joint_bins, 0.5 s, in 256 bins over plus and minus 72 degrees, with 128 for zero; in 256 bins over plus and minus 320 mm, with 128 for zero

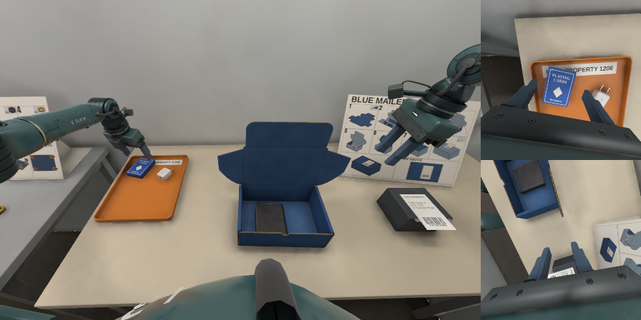R joints 106 55 -102 84 -70 86 -63, 510 -301 236, 0 22 -97, 100 2 0, 40. L joints 83 50 -97 49 -84 68 -8, 591 473 75, 17 -2 -99, -12 -99 0, 87. Torso joints 399. Base. Camera 112 11 533, 73 10 -67, 14 -99 0

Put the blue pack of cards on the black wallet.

128 128 128 128 128 128 128 92 118 130 127 131 128 117 129 187 128 128 128 128
